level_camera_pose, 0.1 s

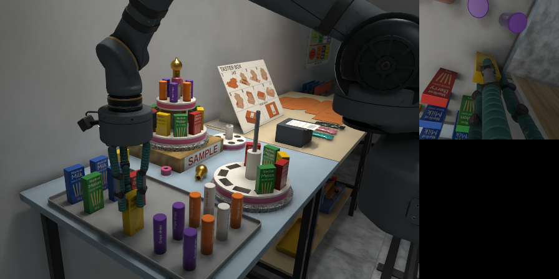R -152 362 603, 0 100 -1, 46 0 -89, 26. Base. Camera 447, 1 34 94, 100 -4 0
R462591401500600499546500411026 B500500500

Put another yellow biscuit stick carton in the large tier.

R462589401500600500546500411022
